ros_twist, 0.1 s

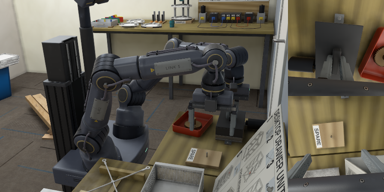R 512 -243 131, 0 0 -100, 100 -1 0, 110. L 553 -11 71, 1 0 -100, -100 0 -1, 15. Base. Camera 627 -1105 598, -33 86 -38, 94 34 -5

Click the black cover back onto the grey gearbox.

right_twist: {linear: {x: 0.000, y: 0.000, z: 0.000}, angular: {x: 0.00, y: 0.00, z: 0.00}}
right_gripper: {position: 0.109}
left_twist: {linear: {x: 0.006, y: 0.005, z: 0.001}, angular: {x: 0.00, y: 0.00, z: 0.00}}
left_gripper: {position: 0.045}
cmd_vel: {linear: {x: 0.000, y: 0.000}, angular: {z: 0.00}}
